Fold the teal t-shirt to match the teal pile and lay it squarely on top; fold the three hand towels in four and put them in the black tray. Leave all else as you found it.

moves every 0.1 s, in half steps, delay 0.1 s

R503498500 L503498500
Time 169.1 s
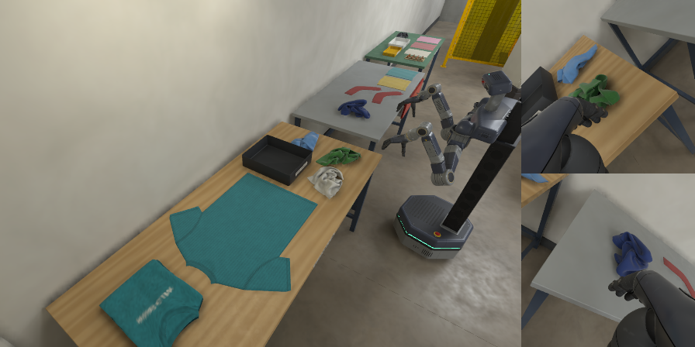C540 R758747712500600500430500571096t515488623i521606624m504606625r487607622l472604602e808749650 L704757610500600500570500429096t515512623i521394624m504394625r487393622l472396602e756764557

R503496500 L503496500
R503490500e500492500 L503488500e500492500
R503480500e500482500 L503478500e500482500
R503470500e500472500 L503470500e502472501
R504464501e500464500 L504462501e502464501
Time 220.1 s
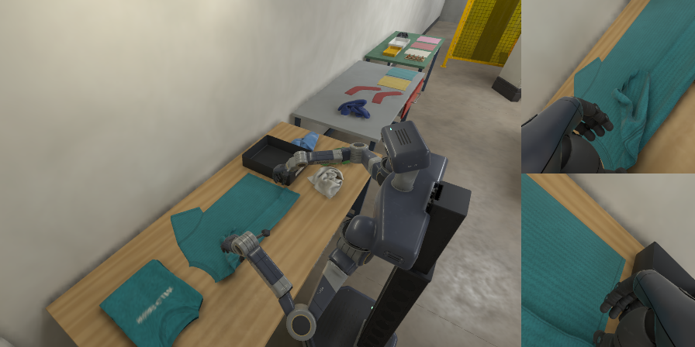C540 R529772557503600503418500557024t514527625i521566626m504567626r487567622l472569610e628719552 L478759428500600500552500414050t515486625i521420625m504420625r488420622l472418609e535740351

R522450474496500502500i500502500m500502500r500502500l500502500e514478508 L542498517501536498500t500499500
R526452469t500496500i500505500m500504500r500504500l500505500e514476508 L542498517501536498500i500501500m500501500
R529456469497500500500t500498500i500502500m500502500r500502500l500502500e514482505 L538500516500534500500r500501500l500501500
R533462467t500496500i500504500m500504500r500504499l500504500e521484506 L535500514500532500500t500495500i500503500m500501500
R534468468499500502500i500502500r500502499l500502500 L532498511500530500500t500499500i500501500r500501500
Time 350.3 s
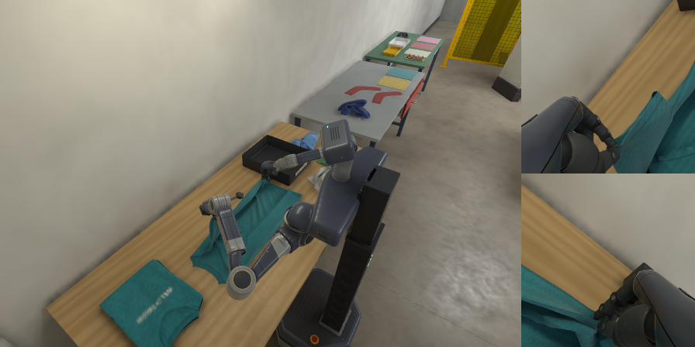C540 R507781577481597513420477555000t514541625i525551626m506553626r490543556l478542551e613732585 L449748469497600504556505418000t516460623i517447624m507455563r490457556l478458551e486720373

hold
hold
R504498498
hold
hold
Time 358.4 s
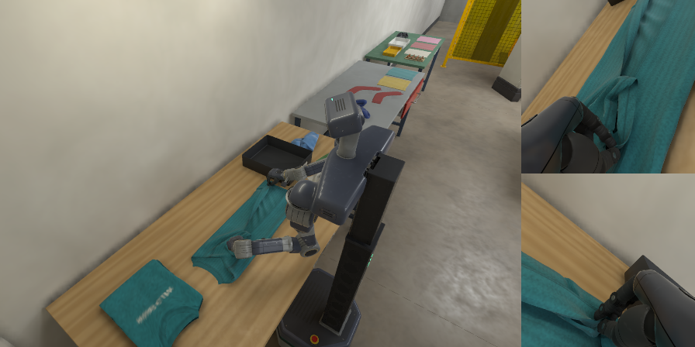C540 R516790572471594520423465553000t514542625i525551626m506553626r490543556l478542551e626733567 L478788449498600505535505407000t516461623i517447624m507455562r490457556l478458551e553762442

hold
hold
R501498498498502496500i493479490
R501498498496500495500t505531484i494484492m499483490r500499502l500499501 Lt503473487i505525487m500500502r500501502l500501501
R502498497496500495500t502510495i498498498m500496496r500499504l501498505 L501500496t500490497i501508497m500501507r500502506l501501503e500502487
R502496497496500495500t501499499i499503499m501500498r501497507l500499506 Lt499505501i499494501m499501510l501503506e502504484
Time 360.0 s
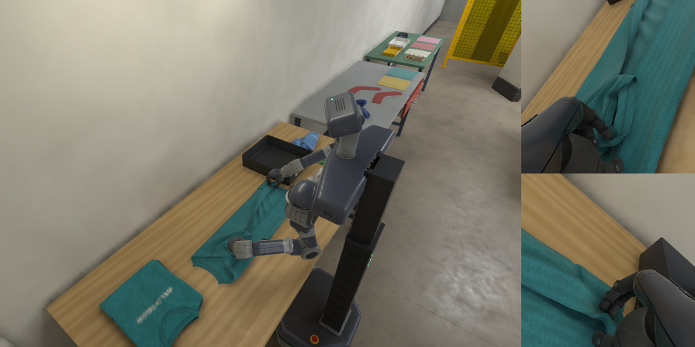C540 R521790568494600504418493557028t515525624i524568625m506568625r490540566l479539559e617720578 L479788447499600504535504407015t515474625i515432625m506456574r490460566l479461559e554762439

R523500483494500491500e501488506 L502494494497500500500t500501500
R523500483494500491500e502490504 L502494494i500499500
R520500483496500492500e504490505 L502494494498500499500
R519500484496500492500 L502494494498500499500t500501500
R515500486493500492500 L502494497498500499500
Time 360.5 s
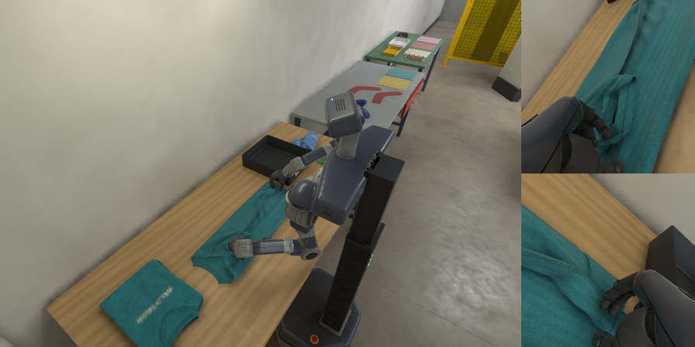C540 R527791564503600498418504557029t515525624i524569625m506569625r490540566l479539559e617717580 L479786446499600502535502406017t515476625i515431625m506456574r490460566l479461559e553762438

R510498490495500494500 L502492497498500499500
R505494494 L501490496
R504490495t500499500i500501500m500501500 L501486496
R504484495 L501484496
R504480495502500501500i500501500 L501482496t500501500i499499500
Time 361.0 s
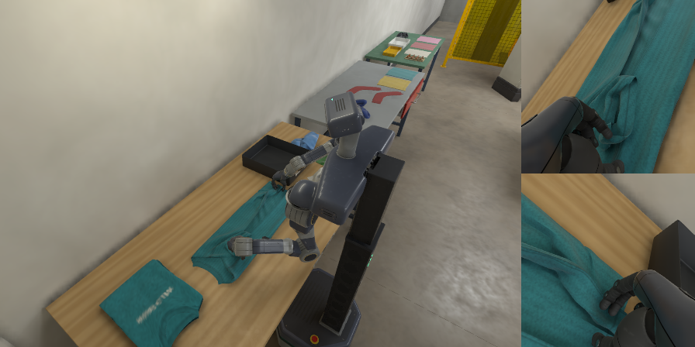C540 R529790561507600495418509557030t515524624i524569625m506569625r490540566l479539559e617715581 L479784445500600500535500406018t515476625i515430625m506456574r490460566l479461559e552763437

R502474494t500499500 L502478497
R501468496500500503500t500499500i500501500m500501500 L501476496i500499500
R501466496500500503500e502480507 L501474496
R501468496502500501500 L501474496
R501480496 L500484497
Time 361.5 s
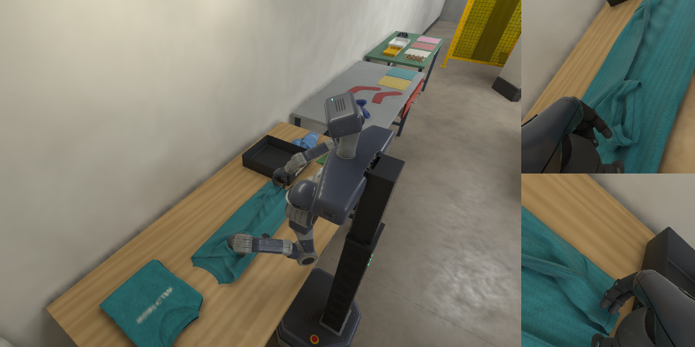C540 R530782561506600495418507557032t515523624i524571625m506571625r490540566l479539559e618712582 L479777445500600500535501406019t515477625i515430625m506456574r490460566l479461559e549764433

hold
L501500498
hold
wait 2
R498498499
hold
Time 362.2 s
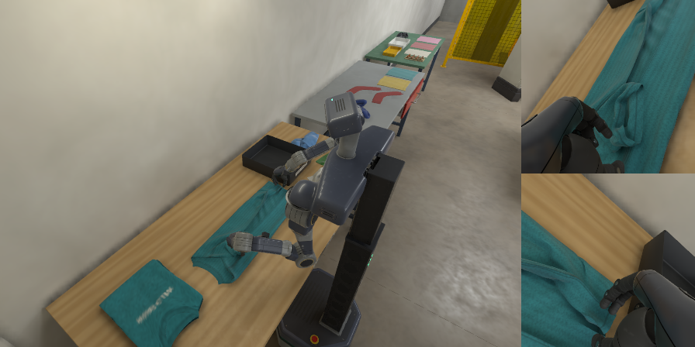C540 R529780560506600496418507557033t515523624i524571626m507571625r490540566l479539559e618711582 L479776445500600501535501406019t515477625i515429625m506456574r490460566l479461559e548764431

hold
R501500498
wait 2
R497500500500500503500 L494500508500506500500
R494502501502500504500i500499500m500499500 L488500519500512500500
R493504502 L486500525500516500500
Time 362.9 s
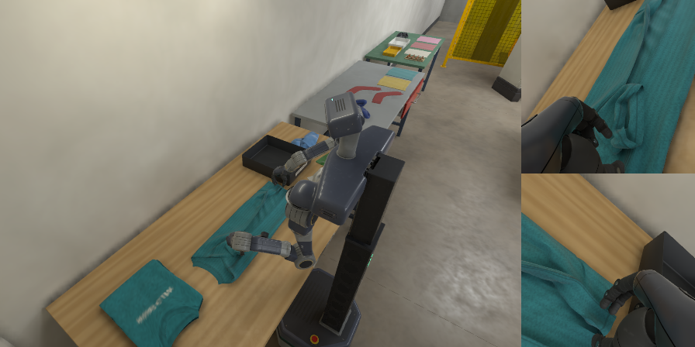C540 R529780561504600496418506557033t515523624i524571626m507571625r490540566l479539559e618711582 L478776446500600500532500405019t515477625i515429625m506456574r490460566l479461559e547764430

R494504505503500502500t500502500 L485502526500516500500
R494504505t500501500 L484502528500518500500
R495506504502500504500i500499500 L483502530500518500500
R492506504m500499500 L481504531502520501500
R494508505502500504500t500501500 L483504532502520501500
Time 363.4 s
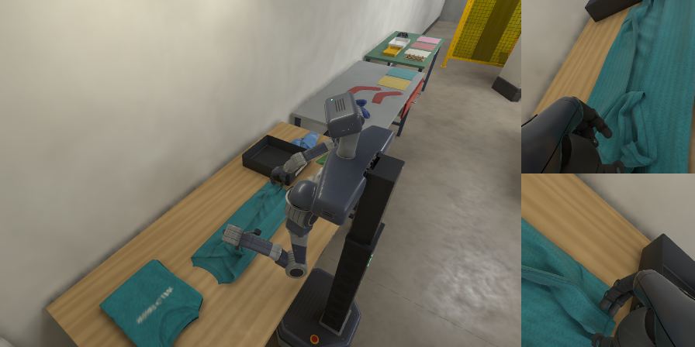C540 R527782562502600498418503557031t515524624i524570625m506570625r490540566l479539559e617713581 L474776453500600500518500402019t515477625i515429625m506456574r490460566l479461559e539765419

R494508505502500504500 L483504532500520500500
R494508505503500502500 L482506534500520500500
R494508505 L481510536502520501500e455486471
R494508505502500501500 L479514537502518501500
R494508505 L482518537502518501500
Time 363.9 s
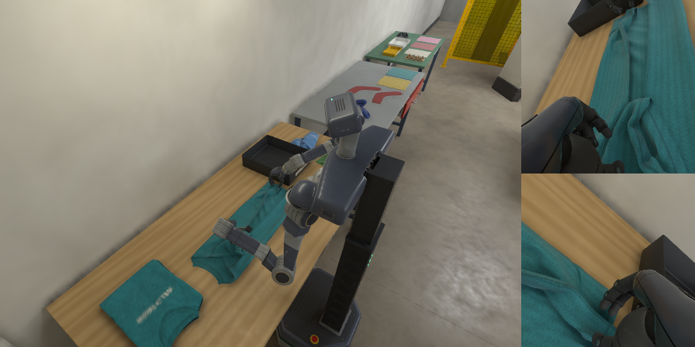C540 R524785564500600500418500557029t515525624i524569625m506569625r490540566l479539559e617715581 L468779464500600500496500400019t515477625i515429625m506456574r490460566l479461559e526762411

R495508504 L485520534502516501500
R496508505 L488522526502516501500
R499510502 L493522520502514501500
R500514500 L502524511500510500500
R500516500 L508524503
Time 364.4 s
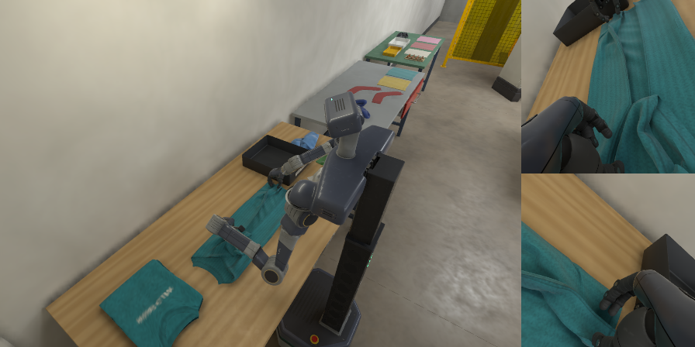C540 R523787565500600500418500557029t515525624i524569625m506569625r490540566l479539559e616717580 L464784472500600500482500402019t515477625i515429625m506456574r490460566l479461559e517759409

R503518500 L511524498
R504518498e497506498 L511524496502500501500
R501512498 L508514496
hold
Rt500499500
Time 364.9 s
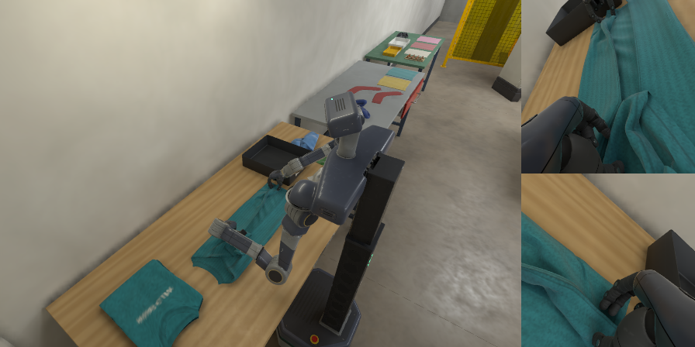C540 R523792566500600500418499557029t515525624i524569625m506569625r490540566l479539559e615719580 L467790472500600500480500402019t515477625i515429625m506456574r490460566l479461559e521760410

hold
Rt500501500i500499500 L502500497
Rt500506499i500497499m500497499r500501499l500500499 L508500496
R504498498t501513497i499494498m500494498r500500497l500500497 L515498496
Rt502520494i499490498m499490497 L521498496
R504500498t502523492i499488497m499489496r500500497l501500497 L521498496
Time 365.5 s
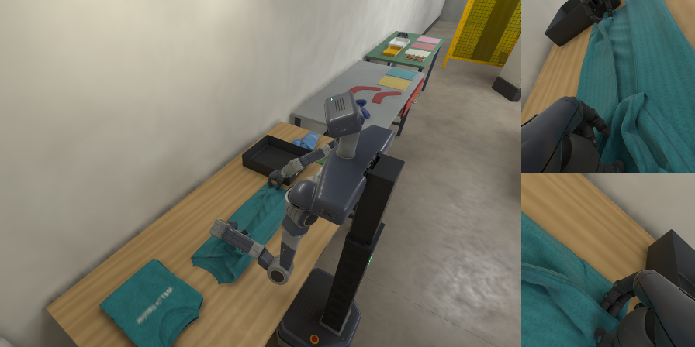C540 R523792565500600500418499557015t516534622i523564624m506565624r490540564l479540558e615719580 L469790472500600500480500402019t515477625i515429625m506456574r490460566l479461559e523761411

Ri499490498m500491497r500500497 L519498494
R502500497t501508497r500500497l501501498 L519500494
R502498497t500506498m500496499r500500497l500500498 L521500496
R504498498t500504499i499495499m500497500r500500497l500500498 L519500494
R504498498t500502500r500501497l500500498 L519500494
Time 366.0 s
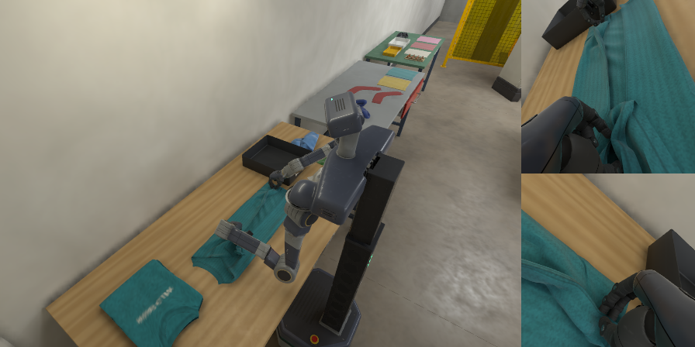C540 R523792565500600500418499557000t516545620i523558624m506558622r490540560l479540554e616719579 L474790471500600501480500402019t515477625i515429625m506456574r490460566l479461559e529763414

R504500498t500505499i499494499m500495499l500501498 L521498496
R505500496t502517492i499488496m499490496 L521498496
R506500495t504526486i498483493m499486493r500502499l500501499 L518500496
Rt504527485i497483492m499485492 L518500496
L519498494
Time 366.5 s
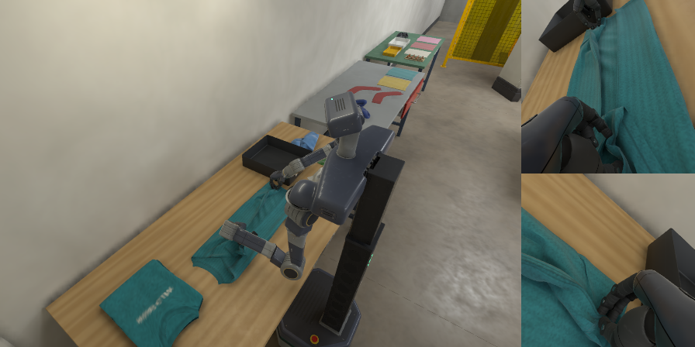C540 R524792565500600500418499557000t516545621i524557624m507556623r490542557l478541552e617719579 L479790470500600500480500402019t515477625i515429625m506456574r490460566l479461559e536764417

Rt504527485i496482492m497485493r499501499 L519500494
L519500494
Ri498481492 L521500496
Rt505528484m498485492 L519500494
R501498498i500480491 L511498496
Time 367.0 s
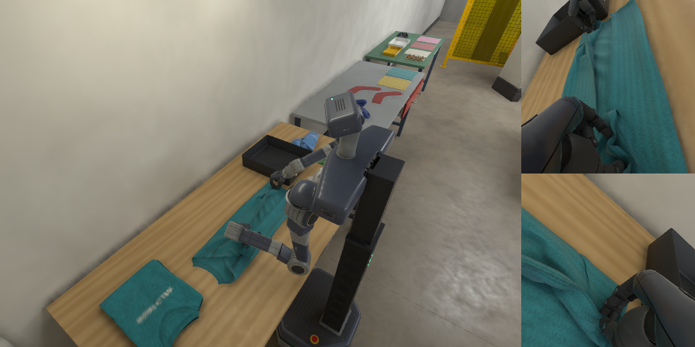C540 R524792565500600500418499557000t515545621i520557625m507555623r490543556l478541551e617719579 L484790469500600500480500402019t514477625i515429625m506456574r490460566l479461559e543765423

hold
hold
hold
Rm502488493
hold
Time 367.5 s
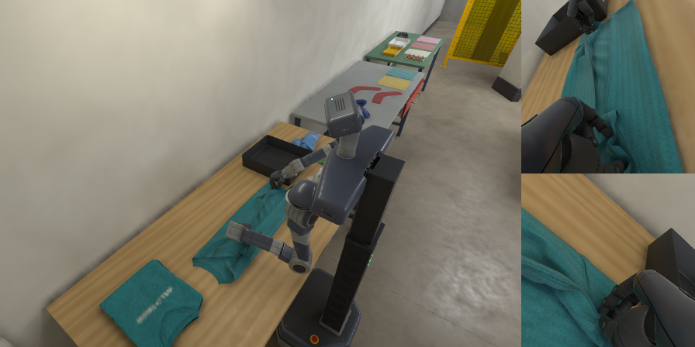C540 R524792565500600500418499557000t516546621i522558625m503552622r490543556l478541551e617719579 L485790468500600500480500402019t514477625i515429625m506456574r490460566l479461559e544764424

Rm501487493 L501502498
Rt503528483i497479491
Rm499486492
Rm502488493
hold
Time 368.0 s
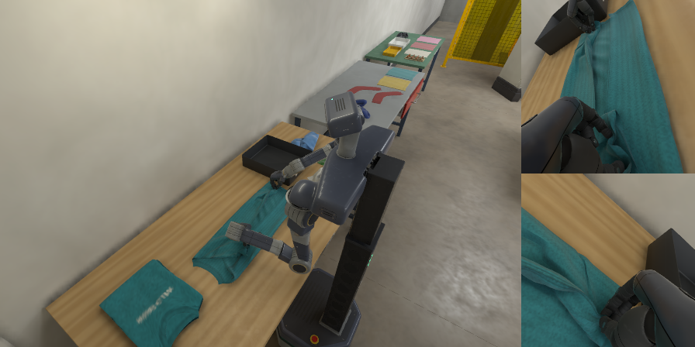C540 R524792564500600500418499557000t516546621i516558625m505552623r490543556l478541551e617719579 L485791469500600500480500402019t514477625i515429625m506456574r490460566l479461559e544764424

Rm499487492
R500496500t503529483 L502492497500498500500
R497490500 L502478494500496500500
R497484500t503529483i502478490 L500468493500492500500
R497484500 L499466492500492500500
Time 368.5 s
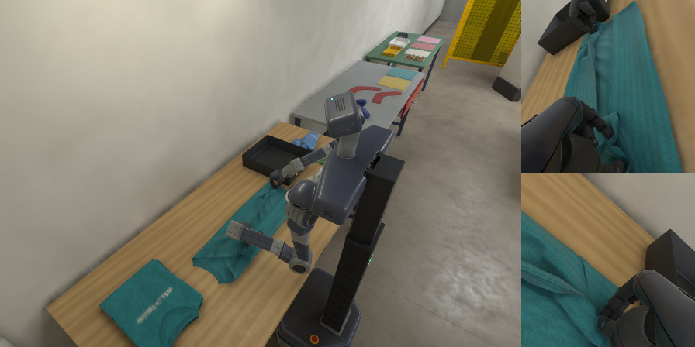C540 R524791565500600500418499557000t518546621i518558626m506552623r490543556l478541551e617719579 L485787468500600500482500402019t515477625i515429625m506456574r490460566l479461559e544764424

R496484502 L500466490500492500500
R496484502m499488493 L502466491500492500500
R496486502t500529483m499493496 L500466493500492500500
R496486502 L500466493500492500500
R497488500i496477490 L500474493
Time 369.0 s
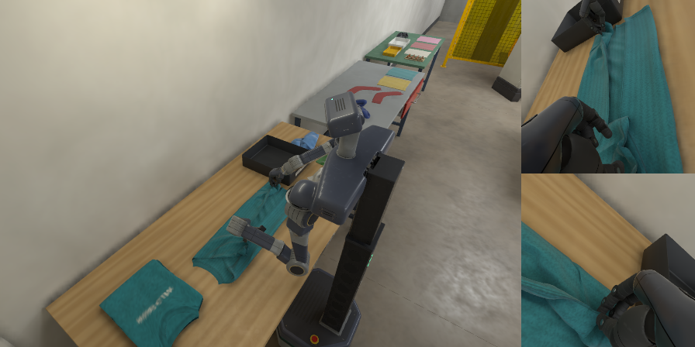C540 R523787566500600500418500557000t521547621i523558626m505543619r490543556l478541551e616717580 L485779466500600500489500401019t515477625i515429625m506456574r490460566l479461559e541765422

Rt500529483i495476490 L501488496500498500500
R501498498
hold
Rt499529482m499495498
hold
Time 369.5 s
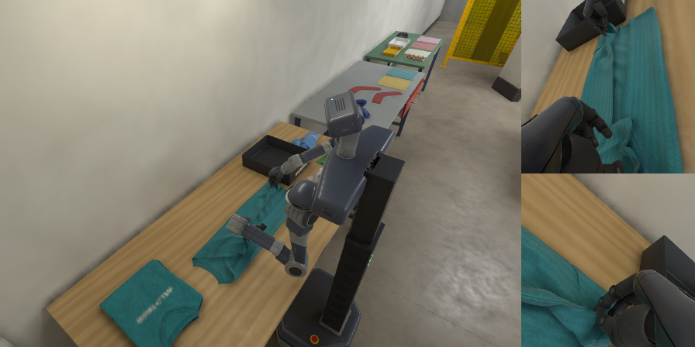C540 R522786566500600500418499557000t522548621i528558627m506542618r490543556l478541551e615716581 L484776466500600500492500400019t515477625i515429625m506456574r490460566l479461559e540764421

hold
Ri491476489
hold
hold
Ri494474489
hold
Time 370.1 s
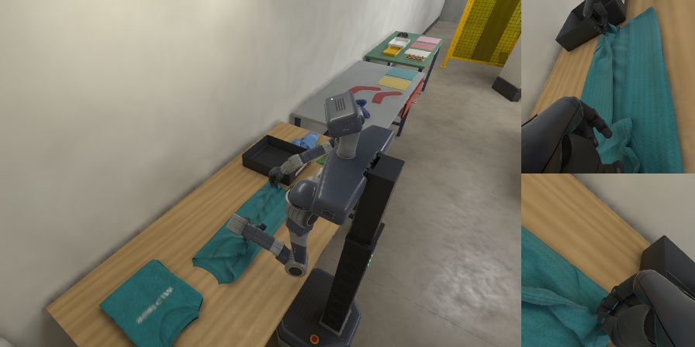C540 R522786566500600500418499557000t520550621i524559627m505540618r490543556l478541551e615716581 L484776466500600500492500400019t515477625i515429625m506456574r490460566l479461559e540764421

R499494502
R492486507t500529482
R483476512e483478512
R479472514e478474513
R477470517m500496498
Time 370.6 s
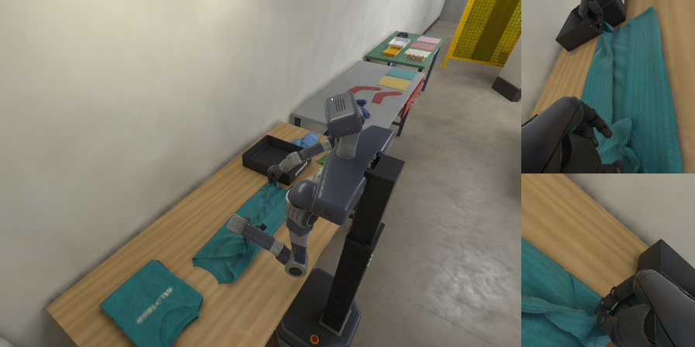C540 R520782568500600500418499557000t521550621i526558627m505540618r490543556l478541551e614714582 L484776466500600500492500400019t515477625i515429625m506456574r490460566l479461559e540765421

R474472518
R472474521
R470478523
R467484523
R465490523e470484507
